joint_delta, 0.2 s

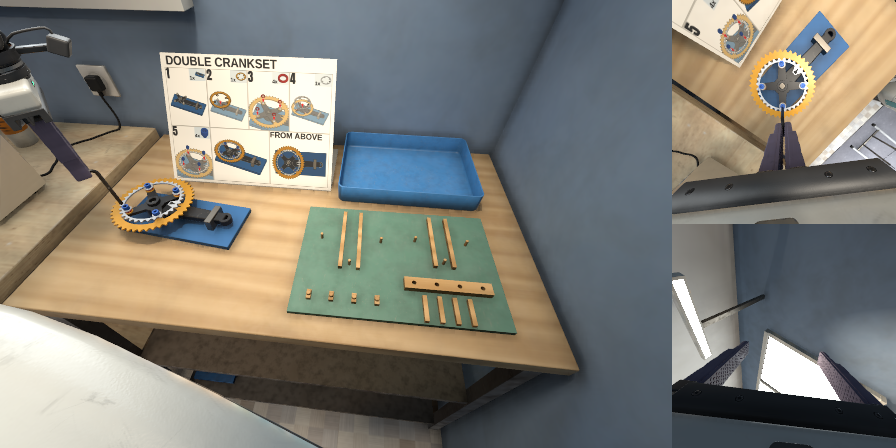R joints 167 -6 147 9 88 57 -125, 384 -15 1883, 63 71 32, 44 2 -90, 128. L joints 90 89 -77 77 -93 103 -40, 360 631 1028, 0 1 -100, -47 -88 -1, 5. Torso joints 391. Base. Head 22 48. Camera 143 30 1359, 62 26 -74, 38 -92 0

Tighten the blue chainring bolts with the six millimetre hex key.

R501500500502500500499500 L493501496500507488500496 B500500500
